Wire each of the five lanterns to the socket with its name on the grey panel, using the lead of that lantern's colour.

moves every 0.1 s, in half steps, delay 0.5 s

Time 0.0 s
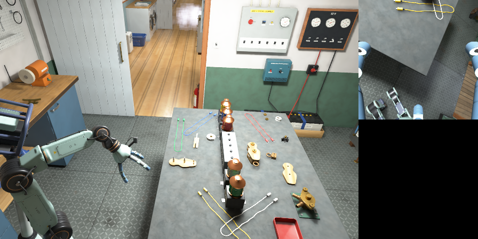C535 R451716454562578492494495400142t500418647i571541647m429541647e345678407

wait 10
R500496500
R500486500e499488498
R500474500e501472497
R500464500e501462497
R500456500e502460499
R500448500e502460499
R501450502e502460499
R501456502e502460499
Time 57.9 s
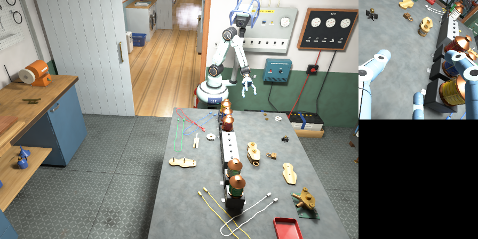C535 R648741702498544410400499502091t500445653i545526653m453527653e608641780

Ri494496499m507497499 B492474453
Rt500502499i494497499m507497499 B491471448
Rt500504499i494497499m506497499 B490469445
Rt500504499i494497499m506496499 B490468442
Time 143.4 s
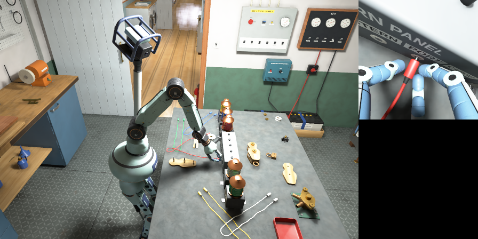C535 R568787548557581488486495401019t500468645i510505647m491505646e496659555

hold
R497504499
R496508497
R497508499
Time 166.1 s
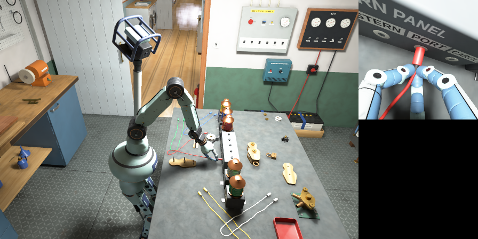C535 R564788550559579485475500403001t500486646i504502649m495501649e496659557

Rt500489502m498501499
Ri499500498m501500498
Rm502499498
hold
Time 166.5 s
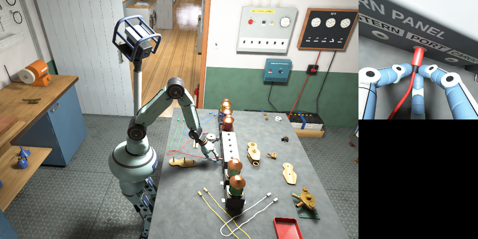C535 R565788550560579485475500403009t500480644i508505649m492504649e496659557

hold
R499486498
R499470498
R498454505500496500500
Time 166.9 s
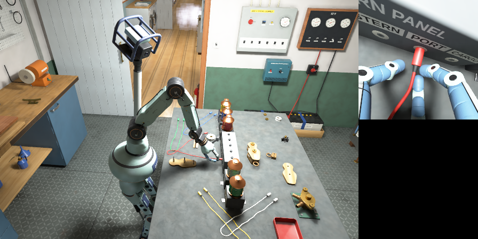C535 R565788550560579485475500403018t500469646i509505647m491505647e496659557

R495446521500494500500
R487456560499486503500
R481478597498478505500
R479492615498472505500
R479498620497468504500
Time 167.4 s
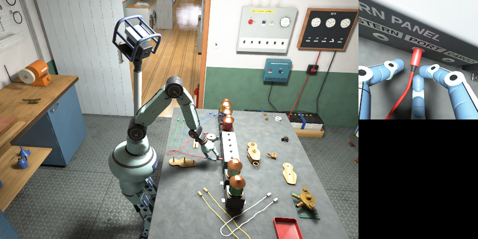C535 R565785549560579485475500403018t500468646i508505646m491505647e493657557

R477500621498466505500
R477498616498466505500
R479498615498464505500
R480500617498464505500
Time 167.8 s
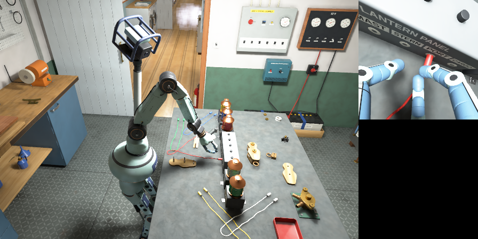C535 R562777561559580490485499401018t500468646i508505646m491505647e485651561

R479506620497464504500
R479512615497468504500
R480518604497474504500
R482524589499480503500
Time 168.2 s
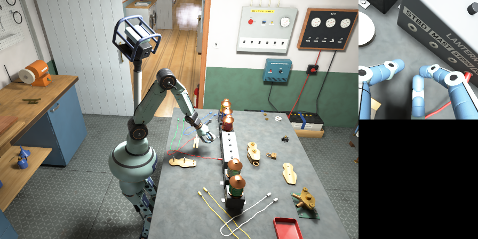C535 R556776588558582502510496401018t500468646i508505646m491505647e482650569

R489522563501486502500
R495516540501492502500
R498508519
hold
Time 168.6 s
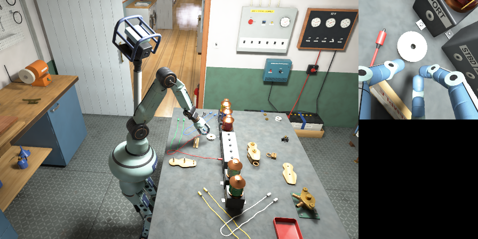C535 R551778613553584514535494406018t500468646i508505646m491505647e482652578

hold
hold
R512510501
R524522504
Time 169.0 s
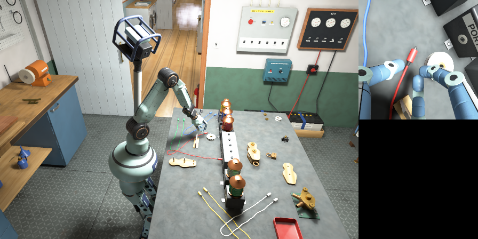C535 R548783628550585519545494411018t500468646i508505646m491505647e484656586

R531536505500498500500
R530542503
R519538502
R505528502
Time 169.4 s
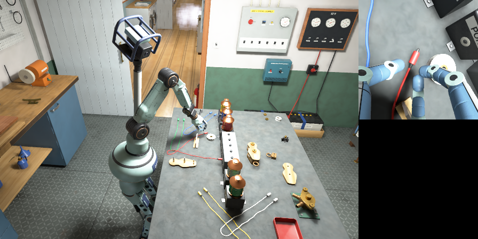C535 R548783629549585519545494411018t500468646i508505646m491505647e484656587

R501522502
R500518500
R502510499
Rt500499501
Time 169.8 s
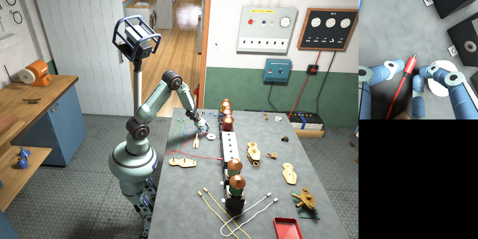C535 R554790630549585520546494411018t500468646i508505646m491505647e491662589

Rt500500501m498501501
R500504500m496501502
Rt500504500i496498500m503498500
R500508500t500505500
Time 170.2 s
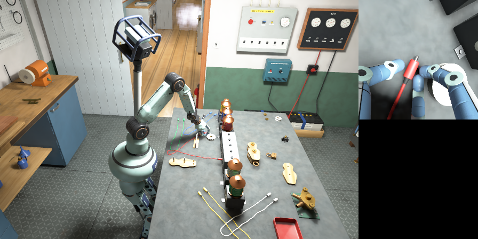C535 R555795630549585520546494411017t500468646i508505646m492505646e494666591

R502512499i496497500m504497500
R501512497t500505500
R501512497497500499500i496498499
R501516497t500505500
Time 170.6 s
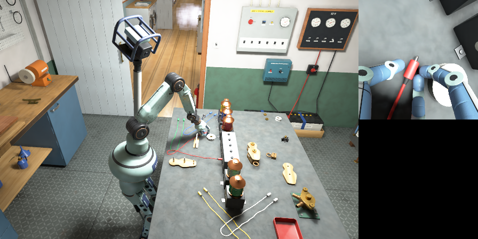C535 R555795630549585520546494411017t500469647i508505646m492505646e494666591

R501518497t500505500
Rt500502501
Rt500509496i484492490m513492491
Rt500519491i473486479m524486480
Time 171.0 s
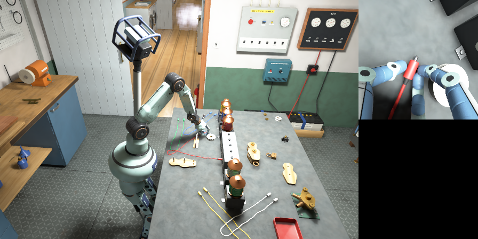C535 R555795630549584521546495411011t500473646i508503648m495503647e494666591

R502518495t500527486i465482468m532482469
Rt500525487m531483470
Rt500524488i467484470m531483471
Rt500523489i468484471m530484473
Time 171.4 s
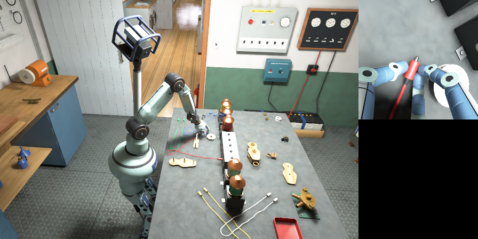C535 R555795631550584521546495412010t500474647i508503648m495503647e494666591

R501504493t500521490i469485473m529485475
R503492492t500520491i470486475m527485477
R504476494498504501500i471486476
R504464494500508500500t500514494i477490483m521489484
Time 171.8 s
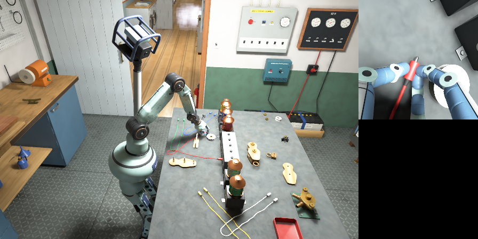C535 R555796631550584521546495411006t500477644i506500646m496501645e494667592

R504464496499516498500t500512495i479491485m519490486
R506470495499526498500
R509474496500536500500i479491486m519490487
R511476495500544500500
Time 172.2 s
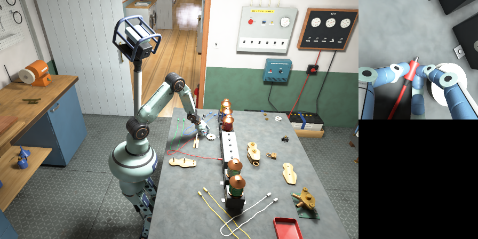C535 R555794630549585520546494411006t500477645i506500647m496501646e494666591

R519482493500550500500i480491486
R529490490498550501500t500512496
R532504488498542501500
R535514489500530500500
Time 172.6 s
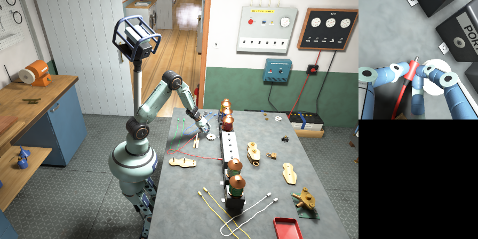C535 R557787628553584512532494405006t500476645i506501647m496501646e490662590

R532520488500516500500t500513495
R527518491
R515510495
hold
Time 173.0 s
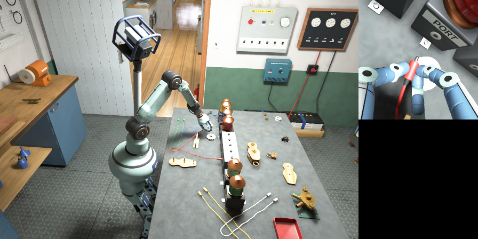C535 R562784626553584493497493400007t500476645i506501647m496502646e489663593

hold
hold
R510498497502498499500i479491485m519490486
R520498495502496499500
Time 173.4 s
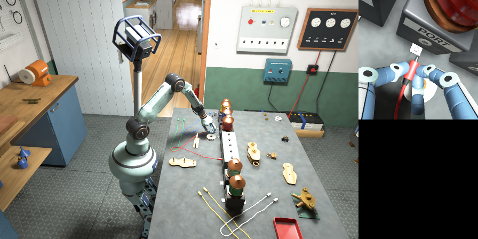C535 R568787624552584487486493401007t500476646i506501647m496502646e494668595

R522498496500496500500t500513494
R520500495500496500500
R516498496
R513498498
